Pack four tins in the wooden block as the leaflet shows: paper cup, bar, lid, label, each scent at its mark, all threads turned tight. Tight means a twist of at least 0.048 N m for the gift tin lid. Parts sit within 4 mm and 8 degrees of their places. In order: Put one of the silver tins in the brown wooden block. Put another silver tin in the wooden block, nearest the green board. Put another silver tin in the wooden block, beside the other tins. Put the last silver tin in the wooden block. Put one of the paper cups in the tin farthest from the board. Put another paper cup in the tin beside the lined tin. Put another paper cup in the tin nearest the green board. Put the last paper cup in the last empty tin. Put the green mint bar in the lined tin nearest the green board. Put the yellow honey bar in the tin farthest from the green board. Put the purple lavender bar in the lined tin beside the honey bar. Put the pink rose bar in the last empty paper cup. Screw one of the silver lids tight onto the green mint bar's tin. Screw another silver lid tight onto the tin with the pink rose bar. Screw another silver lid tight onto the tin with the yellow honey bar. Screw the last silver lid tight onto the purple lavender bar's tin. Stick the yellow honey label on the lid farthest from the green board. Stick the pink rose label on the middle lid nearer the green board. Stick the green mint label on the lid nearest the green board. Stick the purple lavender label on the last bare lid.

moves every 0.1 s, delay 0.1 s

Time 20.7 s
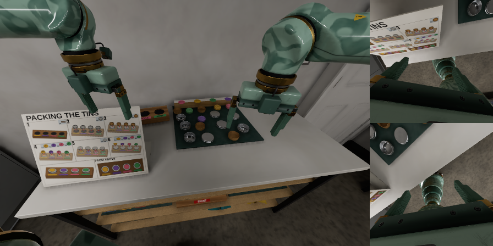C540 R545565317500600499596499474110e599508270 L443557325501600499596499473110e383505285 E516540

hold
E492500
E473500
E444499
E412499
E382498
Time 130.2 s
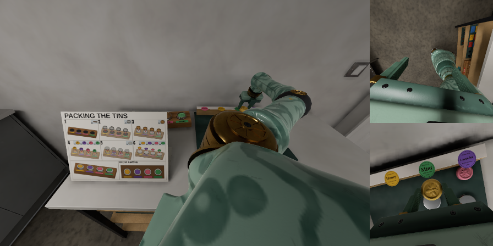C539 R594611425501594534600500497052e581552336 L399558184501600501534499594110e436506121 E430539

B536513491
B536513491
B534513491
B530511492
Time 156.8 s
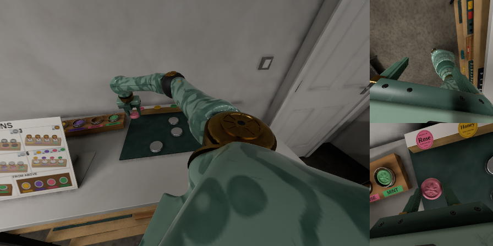C539 R421611406496596528599499516052e488546360 L399558184501600501534499594110e434506121 E430539

B516511497
B520514497
B522515497
B521515496
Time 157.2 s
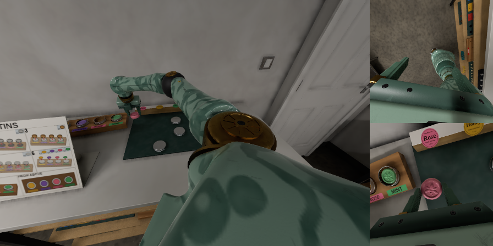C539 R421611406496596529599499516052e488546360 L399558184501600501534499594110e434506121 E430539

B518512497
B512509498
B506504499
B503502499
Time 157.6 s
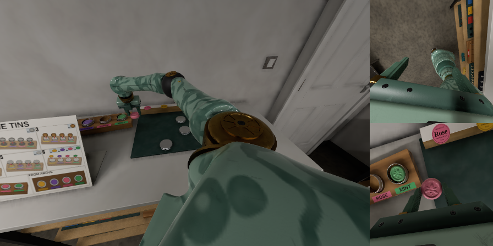C539 R422611406496596529599499516052e488546360 L399558184501600501534499594110e435506121 E430539

B505501500
B508502500
B511503500
B514504499
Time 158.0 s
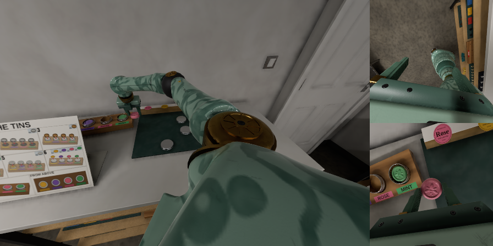C539 R421611406496596529599500516052e487546360 L399558184500600501534499594110e434506121 E430539

B517505499
B520506499
B522506499
B524507499
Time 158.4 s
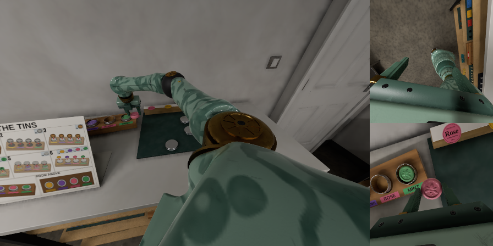C539 R421611406496596529599500516052e487546360 L399558184500600501534499594110e434506121 E430539

B526507499
B527508499
B528508499
B530508498
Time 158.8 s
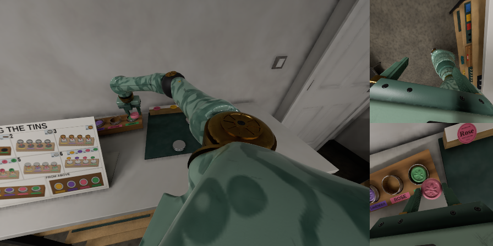C539 R421611406496596529599499516052e488546360 L399558184501600501534499594110e434506121 E430539

B530508498
B530509499
B528508499
B528508499
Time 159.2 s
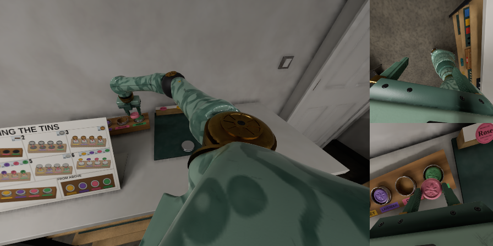C539 R421611406496596528599499516052e488546360 L399558184501600501534499594110e434506121 E430539

B526507499
B525507499
B523506499
B521506499
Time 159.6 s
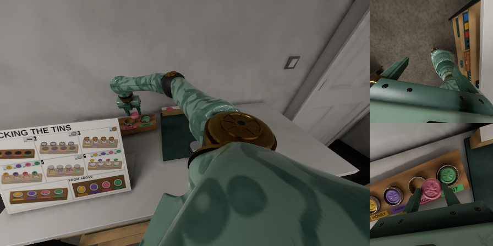C539 R422611406496596528599499516052e488546360 L399558184501600501534499594110e435506121 E430539

B518505499
B514504499
B511503499
B509503500
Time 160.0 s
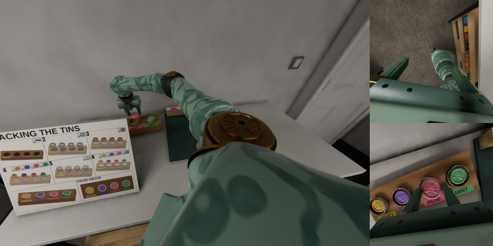C539 R422611406496596529599499516052e488546360 L399558184501600501534499594110e435506121 E430539

hold
hold
hold
hold
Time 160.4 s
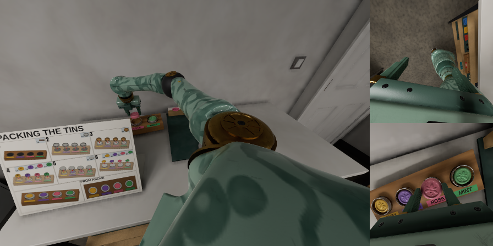C539 R422611406496596529599499516052e488546360 L399558184501600501534499594110e435506121 E430539

hold
hold
hold
hold
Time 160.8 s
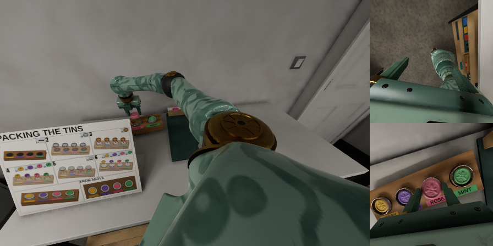C539 R422611406496596529599499516052e488546360 L399558184501600501534499594110e435506121 E430539

hold
hold
hold
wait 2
R499509498
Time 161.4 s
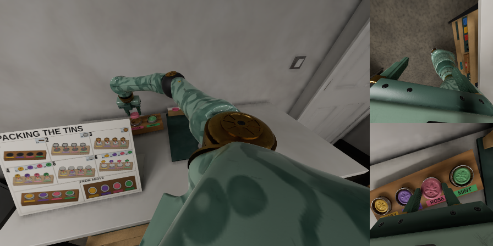C539 R421611406496596529599499516052e488546360 L399558184501600501534499594110e434506121 E430539

R498518496
R498520496
R499515498
R500511499
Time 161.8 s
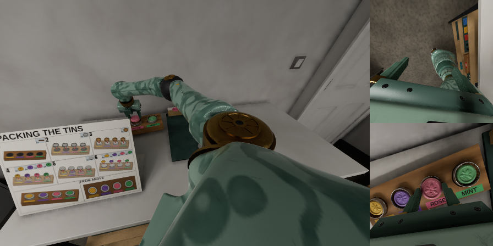C539 R421618405496596528599499516052e487548359 L399558184501600501534499594110e434506121 E430539

R501510500
R500506500
hold
hold
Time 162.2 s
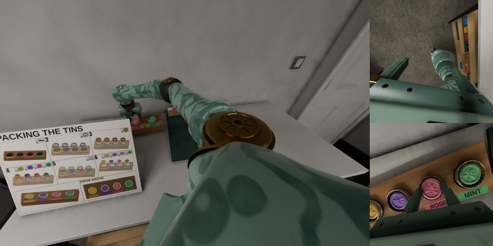C539 R421621405496596528599499516052e486550359 L399558184501600501534499594110e434506121 E430539

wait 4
R500499500
hold
hold
hold
R500500500500500500512
hold
hold
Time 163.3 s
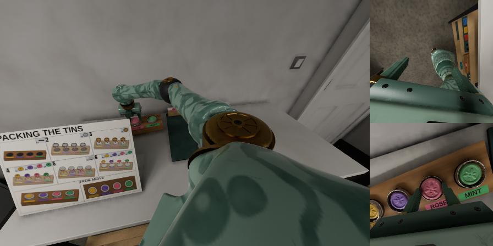C539 R420621405496596528599499516059e486550359 L399558184501600501534499594110e434506121 E430539

hold
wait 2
R510490496500494498500
R523482491499486496500
R541484484498477493500
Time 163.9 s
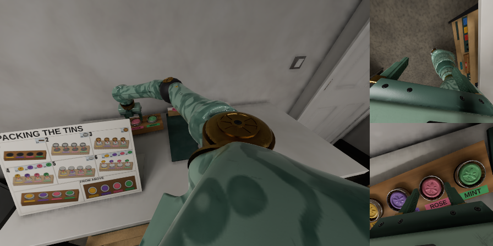C539 R422620404496596528598498519064e488550359 L399558184501600501534499594110e435506121 E430539

R556493477496469491519
R564499474496465490500
R565502474496464491500
R565504473495464491500
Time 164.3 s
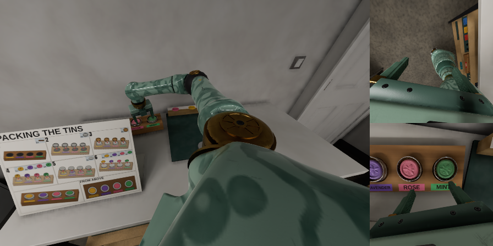C539 R442616396496597524582490556083e512546366 L399558184501600501534499594110e434506121 E430539

R565504473495464491500
R565504473495463492500
R566504473495463493500
R565504473495464493500e560500478
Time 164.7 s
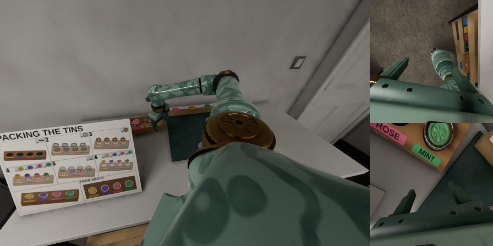C539 R471618384497599515536487592083e545545361 L399558184501600501534499594110e434506121 E430539

R566504472495463494500e560503471
R565505472495463495500e556503466
R565504473495463495500e554499461
R565505473495463496500e551501455
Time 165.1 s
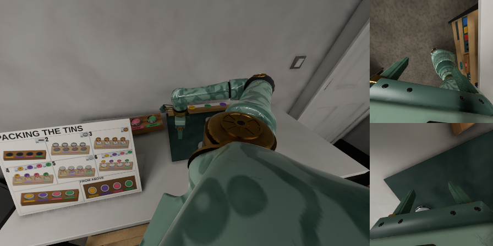C539 R495619374498600509490491599083e563546352 L399558184501600501534499594110e434506121 E430539

R564504473495464497500e547502450
R553503477495470498500e535503456
R540502483496478498500e524502466
R522502490498487499500
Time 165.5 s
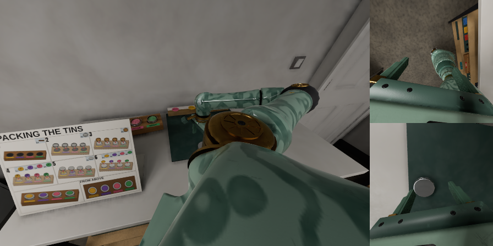C539 R519620364499600502445498583083e582547333 L399558184501600501534499594110e434506121 E430539

R508501496
hold
hold
hold
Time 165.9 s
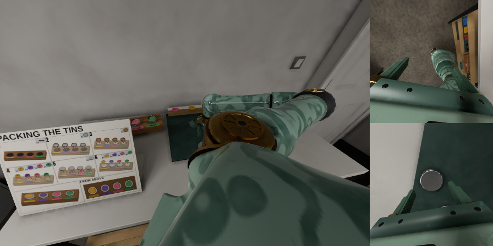C539 R524621362499600500435499576083e586547328 L399558184501600501534499594110e434506121 E430539

R501513500
R501525500
R500529500500500499500e495513506
R500524499e496513504
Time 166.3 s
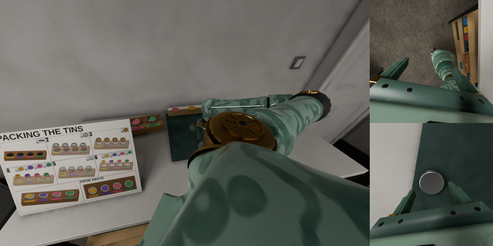C539 R525628362500600500436500576083e585549329 L399558184501600501534499594110e434506121 E430539

R500516499
R501509500
hold
R500501500
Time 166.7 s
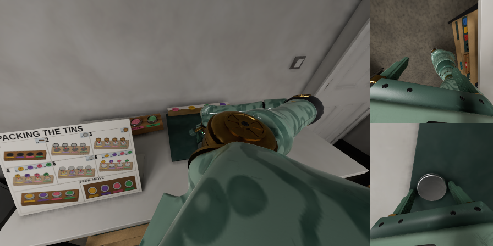C539 R525634362500600500436500576083e584552330 L399558184501600501534499594110e434506121 E430539

hold
R500500499500500500460
R500500500500500500460
R501500500500500500460
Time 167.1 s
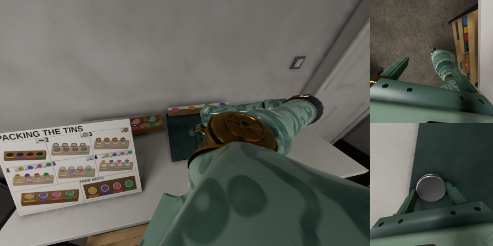C539 R524634361500600500436500576070e584553330 L399558184501600501534499594110e434506121 E430539

R501500500500500500490
R500500500500500500490
R500499500500500500490
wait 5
R500483500500499500500
R497464501500496500500e503487497
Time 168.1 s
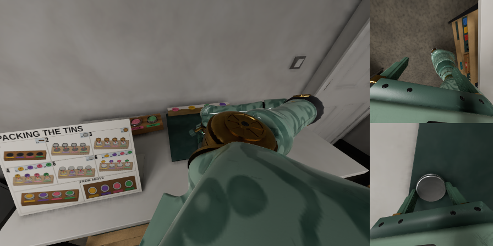C539 R524634362500600500436500576070e584552330 L399558184501600501534499594110e434506121 E430539

R486451507500488500500e497482507
R472450515499479500500e484485524
R456460524499473500500e470490540
R444474531500472500500e457498549
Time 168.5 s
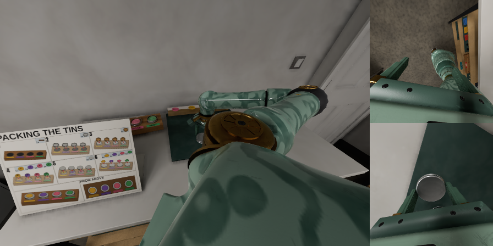C539 R519616365500600500424500565070e582546333 L399558184501600501534499594110e434506121 E430539

R438486534500472500500e449501550
R437493534500472500500e444501545
R437497534501472501500e441500539
R437499534501473501500e439500532
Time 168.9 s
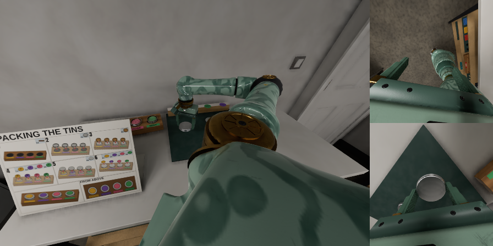C539 R496609378501600499405501530070e562546353 L399558184501600501534499594110e434506121 E430539

R437499535501473501500
R438501535501473501500
R438505534502472501500
R441509533502473501500e430499507
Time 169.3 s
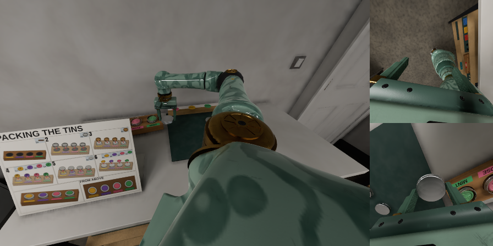C539 R470609392501600498400501492070e535545364 L399557184501600501534499594110e434506121 E430539

R451512527502477501500
R464512520502483501500
R482509511502491501500
R494503504501497501500
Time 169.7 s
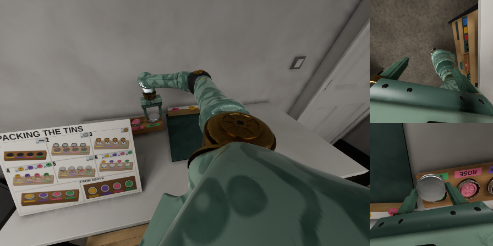C539 R450615403501600499408501460070e509546365 L399558184501600501534499594110e434506121 E430539

R500499501
hold
hold
R500500500
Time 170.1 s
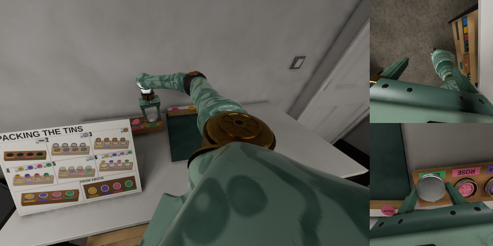C539 R448615404500600500409500458070e507547365 L399558184501600501534499594110e434506121 E430539

hold
hold
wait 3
R496503510
R492507519
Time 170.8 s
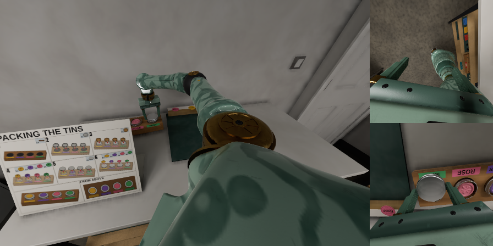C539 R448615404500600500409500458070e507547365 L399558184501600501534499594110e434506121 E430539

R491509520
R493508516
R496508510
R499509504
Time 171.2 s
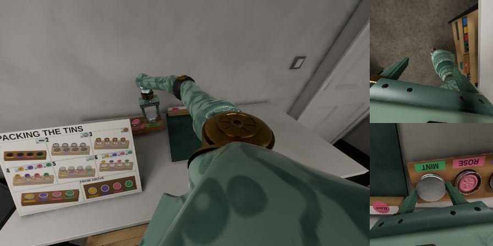C539 R445619412501600499409500458070e496550362 L399558184501600501534499594110e434506121 E430539

R501510500
R501509498
R501507498
R501505500
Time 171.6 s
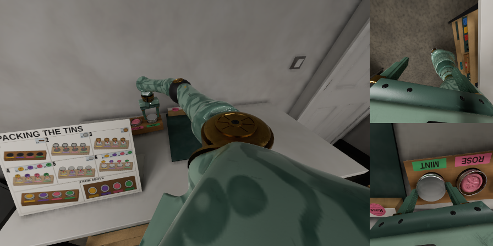C539 R445623412500600500409500458070e494553362 L399558184501600501534499594110e434506121 E430539

hold
hold
hold
R501502500500522500500
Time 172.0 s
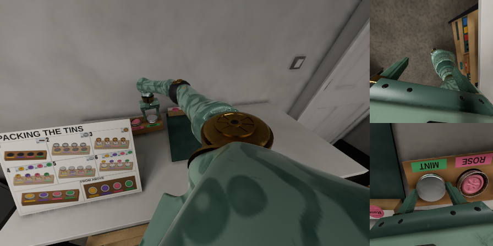C539 R445624413500600500409500458070e493553362 L399558184501600501534499594110e434506121 E430539

R501502500500545500500
R501502500500557500500
R502503500500557500500e500496501
R502503500499558500500
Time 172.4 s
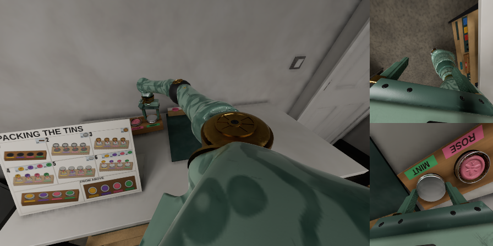C539 R445624412500600500400500507070e494553362 L399558184501600501534499594110e434506121 E430539

R501503500499558500500
R501503500499558500500
R501503500499557500500
R501503500499558500500e499496501
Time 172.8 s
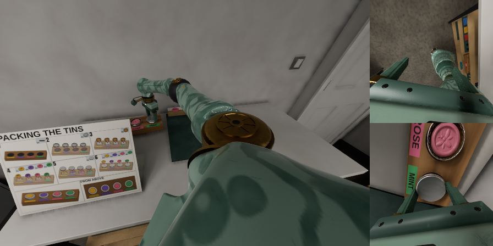C539 R445624413500600500437500578070e493552362 L399558184501600501534499594110e434506121 E430539

R501503500499558500500
R501503500499557500500
R500503500499557500500
R500503500499558500500
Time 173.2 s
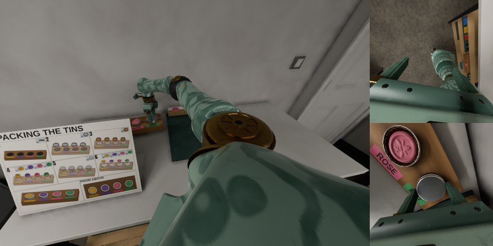C539 R445624412500600500514500599070e494550362 L399558184501600501534499594110e434506121 E430539

R500503500499558500500e497496499
R500503500499558500500
R500503500499558500500
R500503500499558501500
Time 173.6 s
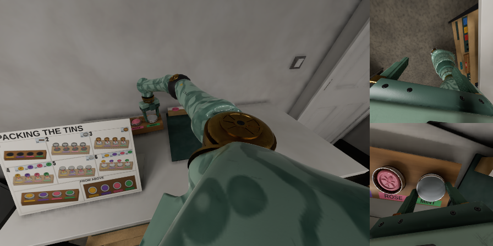C539 R445624412500600500582500557070e493548362 L399558184501600501534499594110e434506121 E430539

R500503500499558501500
R500504500499557501500e502504500
R500504500499557500500
R500504500499558501500
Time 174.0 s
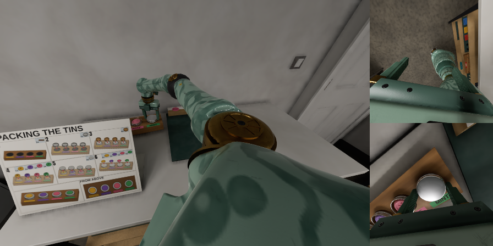C539 R445624412500600500598500479070e492548362 L399557184501600501534499594110e434506121 E430539

R500505500500556501500
R501505501500544501500
R501505501500531500500
R501505500500524500500
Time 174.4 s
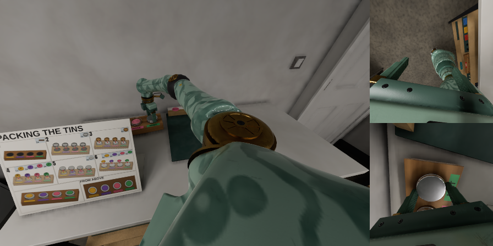C539 R444624412500600500558500418070e492548362 L399558184501600501534499594110e434506121 E430539

R501505500500522500500
R501505500500517500500
R501505500500512500500
R500500501500497500500
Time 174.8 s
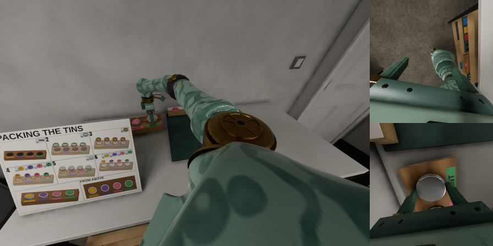C539 R444624412500600500531500405070e492548362 L399558184501600501534499594110e434506121 E430539

hold
hold
hold
hold
R501500500500500500511
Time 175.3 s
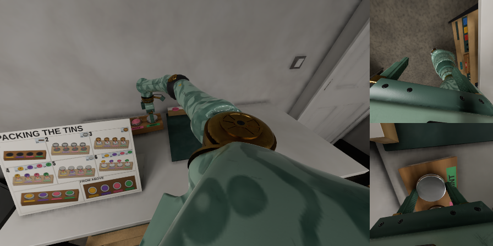C539 R444624412500600500533500406070e492548361 L399557184501600501534499594110e434506121 E430539

hold
hold
hold
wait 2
R504485501500496500500
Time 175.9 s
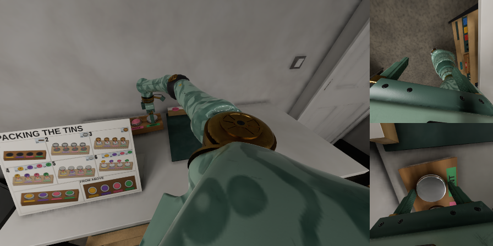C539 R445624412500600500533500406081e492548361 L399557184501600501534499594110e434506121 E430539

R511470503500490500500
R530468508500480500500
R550476514500471500500
R562486519500467500500
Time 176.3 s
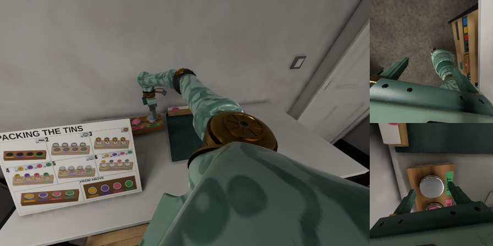C539 R450615414500600500547500412081e500543364 L399558184501600501534499594110e435506121 E430539

R565493520500466500503
R565498519500465499500
R566500517500465499500
R566502514500465499500
